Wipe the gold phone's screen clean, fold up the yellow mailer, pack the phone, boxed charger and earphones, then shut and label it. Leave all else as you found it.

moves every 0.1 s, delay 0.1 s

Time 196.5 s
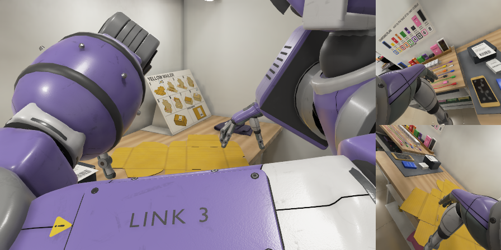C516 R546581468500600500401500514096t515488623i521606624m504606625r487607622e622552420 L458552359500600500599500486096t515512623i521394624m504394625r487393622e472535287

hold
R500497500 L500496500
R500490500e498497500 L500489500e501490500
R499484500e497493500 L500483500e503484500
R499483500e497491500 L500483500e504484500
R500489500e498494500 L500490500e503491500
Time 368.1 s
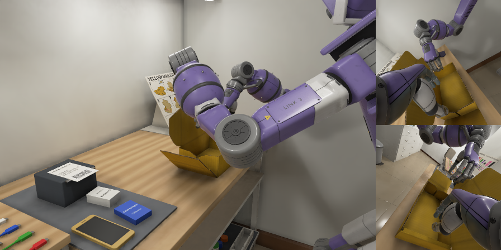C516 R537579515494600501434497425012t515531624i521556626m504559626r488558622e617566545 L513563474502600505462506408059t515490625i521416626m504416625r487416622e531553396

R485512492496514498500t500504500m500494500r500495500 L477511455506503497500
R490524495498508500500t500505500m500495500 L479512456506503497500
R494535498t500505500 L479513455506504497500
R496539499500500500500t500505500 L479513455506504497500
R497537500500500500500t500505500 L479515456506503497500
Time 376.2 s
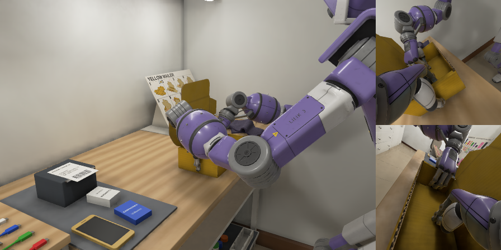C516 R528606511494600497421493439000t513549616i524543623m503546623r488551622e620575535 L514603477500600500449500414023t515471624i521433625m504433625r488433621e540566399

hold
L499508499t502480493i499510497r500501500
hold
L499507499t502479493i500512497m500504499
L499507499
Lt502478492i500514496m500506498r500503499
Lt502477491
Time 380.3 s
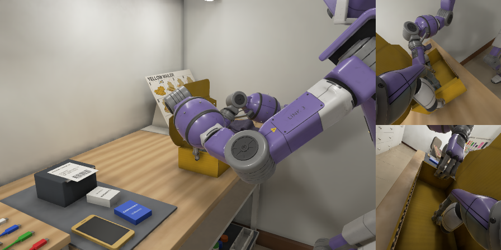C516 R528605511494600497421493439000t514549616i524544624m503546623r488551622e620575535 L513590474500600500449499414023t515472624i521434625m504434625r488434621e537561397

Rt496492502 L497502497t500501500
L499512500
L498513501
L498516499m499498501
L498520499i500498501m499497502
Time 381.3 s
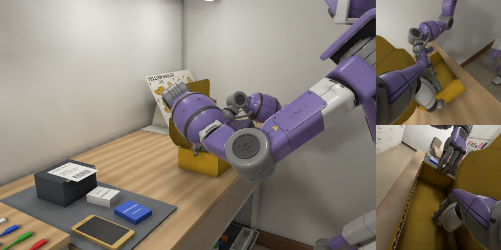C516 R528605511493600497421493439000t513549616i524545624m503546624r488551622e620575535 L512587472500600502449502414022t515473624i521436624m504436623r488433621e537561395

R503512501 L495496495t500510500i501482502m499480504r500490500
R501510502 L494476492497498501500t500515500i500474500m499474503r500487500
R494509507m499505504 L494472489499491501500t500517500i500478499m500475500r500485501
R486509512 L494482484500484500500t500518500m500486498r500483500
R479509515 L494491483501480499500t501513500m501495499r500486500
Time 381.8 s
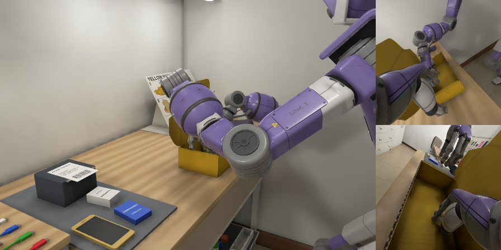C516 R527605512495600496421494439000t514549616i524545624m503545623r488551622e618574535 L510578467500600500457500410067t514490624i521408626m503407627r488416622e535558393

R477509516m498507504 L493492483502479499500
R479509514 L494492483502480499500m500501500
R480509515i503507502 L494492482501480499500t500501500
R480509515 L494492483501481500500
R480507514 L493493483502480500500
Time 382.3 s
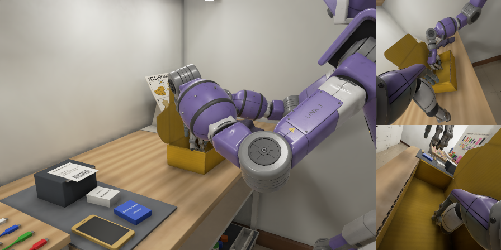C516 R515605519495600496421494439000t514548616i524545624m503545623r488551622e608569535 L507573457500600503495503400080t515500624i521406626m504405626r488405622e540557379

R489496508 L491495480502479500500
R498482501 L489497475501478500500
R502463499500502501500 L489498473501477500500
R505453500499503502500 L490498474501478500500
R508450501498504501500m499503501 L490498474501477500500
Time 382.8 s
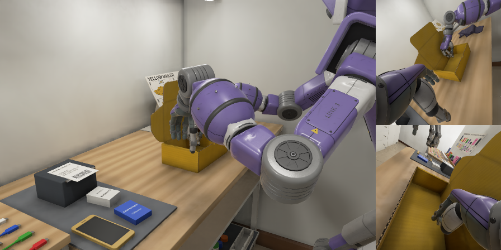C516 R512594521495600497420494441000t513548616i524546624m502548625r488551622e603564536 L502571445498600506536506407080t515500624i521406625m504405626r488405622e547554365

R511453503498504501500 L490498475500477500500
R521462510499506502500m500503501 L489499476500478501500
R534474517499510502500 L489500478501478501500
R543485522499511502500 L488501478500477500500
R545493523498511501500 L487501479499477499500
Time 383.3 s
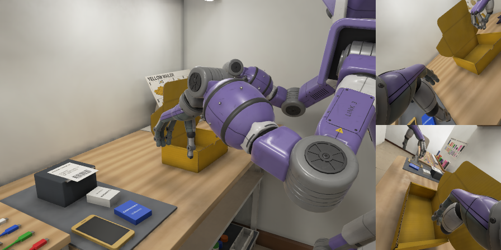C516 R523574526490599496413489452000t513548616i524546624m503548625r488551622e611562544 L496570432495600506571508430080t515500624i521406625m504405626r488405622e555551355

R545496524498511501500 L485502480499477499500
R545496524499511502500 L485503481499478499500
R547495524499511502500e550505508 L484503481499477499500
R545495523499511501500e548502505 L485503483499477499500
R546496525499511501500e551499503 L485504483499477499500
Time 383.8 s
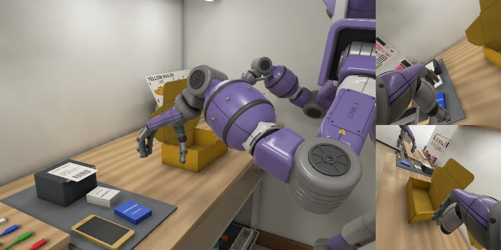C516 R548570540485599496405484472000t513548616i524546624m503548625r488551622e637566551 L488571420495600503594506468080t515500624i521406625m504405626r488405622e556552355

R542496522499510501500m500502501 L486503485499479499500
R526498513499506500500 L491502491499487500500
R509500505
Ri502506502 L499501499499500500500
L500500500
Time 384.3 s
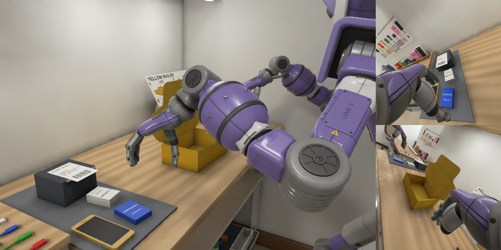C516 R562569547483598497403483483000t513548616i524546624m503548625r488551622e655565552 L483572415495600501600505492080t515500624i521406625m504405626r488405622e554553357

R500500500500500500500
hold
L501500500
R500501500
Rm500502500
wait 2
Rt495494503i500501500
Lt500503500i500497500m501498500r500508500
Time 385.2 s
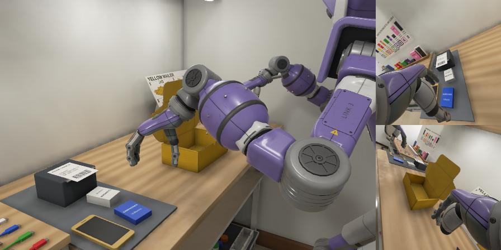C516 R562569547483598497403483483000t514547616i526550626m503548625r488551622e655565552 L484572415495600501599505491080t515500624i521406625m504405626r488405622e554553357

Lt500507500i501492500m501494500r500533491
Rm500501501 Lt500510499i502491499m502491500r502551468
Lt500508499i502493499m502491500r502542451
Lt500505499r502519458
Rm500501500 Lr501504477
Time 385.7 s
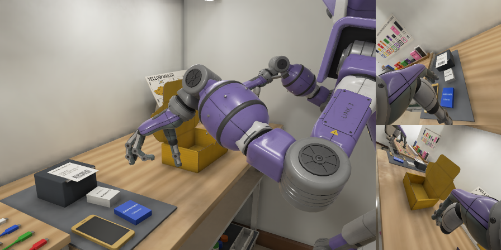C516 R562569547483598497403483483000t514546617i525549625m503548625r488551622e655565552 L484572415495600501599505491096t515510624i523398626m506397626r489456590e554553357

Lr500500492
Lr500500496
L496501496500495499500t500490501i500505500m500505499r500500498
L488502490500486499500i500505501m500509500
L482504486501479499500i500503500m500504500
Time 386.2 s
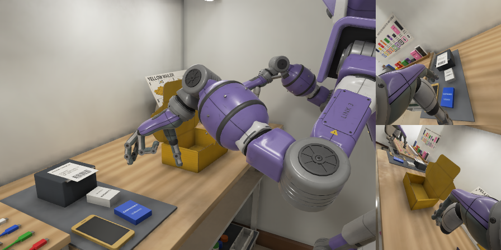C516 R562569547483598497403483483000t514546618i525549625m503548625r488551622e655565552 L483572414496600501600504494096t515510623i523398625m506396626r490459566e553553358

L480504485501477499500m500505500
L480504485500477499500i501496498
L480503485500477500500i501495498
L481504485500478500500t500496501i500494498
L481504484500477499500t500500501i500497498
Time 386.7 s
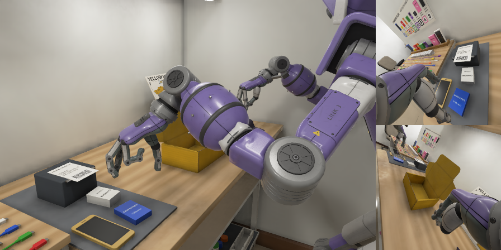C516 R562569547483598497403483483000t514546618i525549625m503548625r488551622e655565552 L473574406498600501594502535083t515502624i523405627m506404625r490460566e547555366

L481504485500477499500t500501500i500497498
L481504486500478499500i501497498
L483503487500478499500i501496498
L486503489500477500500i501496498
L486507490500479500500i500496498
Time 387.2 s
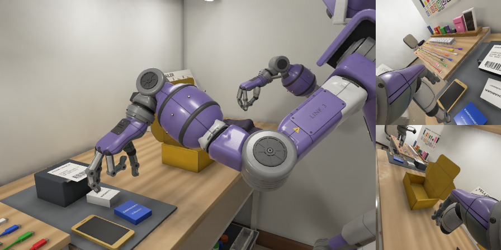C516 R562569547483598497403483483000t514546618i525549625m503548625r488551622e655565552 L463576398500600501570499571083t515502624i524405627m506404625r490460566e539555377

L484512488500483500500i500496498
L486522489499488500500i500496498
Ri501503501 L491537493i501496498
L496536497500499500500i501496498
L499519499i501496498
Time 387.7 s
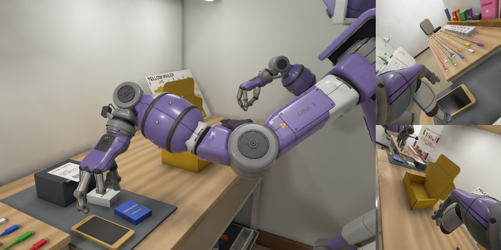C516 R562569547483598497403483483000t514546617i525549625m503548625r488551622e655565552 L456586393501600501548499588083t515503624i523406628m506404625r490460566e536555385

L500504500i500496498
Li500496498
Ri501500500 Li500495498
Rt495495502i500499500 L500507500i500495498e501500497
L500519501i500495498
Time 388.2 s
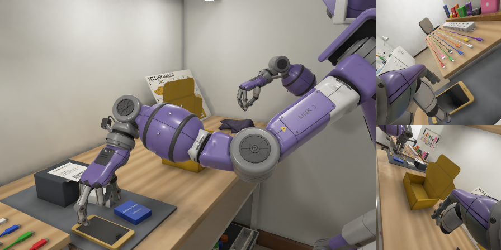C516 R562569547483598497403483483000t514547617i526551626m503548625r488551622e655565552 L455591392500600501548499588083t515503624i523406628m506404625r490460566e536557386

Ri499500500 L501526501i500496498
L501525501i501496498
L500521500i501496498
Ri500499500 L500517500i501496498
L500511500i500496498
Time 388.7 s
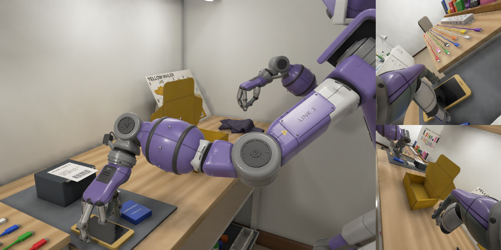C516 R562569547483598497403483483000t514547618i525551626m503548625r488551622e655566552 L456602393501600501548499588083t515503624i524406628m506404625r490460566e538560387

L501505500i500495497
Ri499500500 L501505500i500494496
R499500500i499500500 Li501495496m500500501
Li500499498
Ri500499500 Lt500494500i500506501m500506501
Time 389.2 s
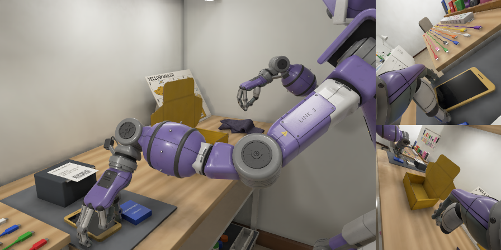C516 R562569547483598497403483483000t514547618i525550626m503548625r488551622e655566552 L456604393500600500548500587085t515503624i524401624m506404624r490460566e539560387

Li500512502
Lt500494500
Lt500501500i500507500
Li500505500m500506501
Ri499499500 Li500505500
